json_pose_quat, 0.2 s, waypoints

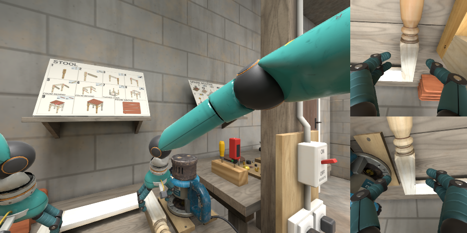R 656 -158 790, 35 -3 -94, -1 100 -3, 71, tips 0 -45 146, 12 44 146, -12 44 147. L 628 172 792, 28 2 -96, -5 100 0, 71, tips 0 45 145, 12 -44 147, -12 -43 147. Base. Head -23 0. Camera 191 -36 1102, 92 -40 0, -40 -92 0
{"right": {"position": [0.656, -0.158, 0.790], "rotation": [0.178, -0.009, 0.984, -0.015], "gripper": 0.071, "thumb": [0.000, -0.045, 0.146], "index": [0.012, 0.044, 0.146], "middle": [-0.012, 0.044, 0.147]}, "left": {"position": [0.628, 0.172, 0.792], "rotation": [0.143, -0.026, 0.989, 0.005], "gripper": 0.071, "thumb": [0.000, 0.045, 0.145], "index": [0.012, -0.044, 0.147], "middle": [-0.012, -0.043, 0.147]}, "base": [0.000, 0.000, 0.000], "head": [-0.407, 0.000]}

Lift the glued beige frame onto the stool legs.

{"right": {"position": [0.647, -0.160, 0.788], "rotation": [0.152, -0.024, 0.988, -0.013], "gripper": 0.072}, "left": {"gripper": 0.072, "middle": [-0.012, -0.044, 0.147]}, "head": [-0.404, 0.000]}
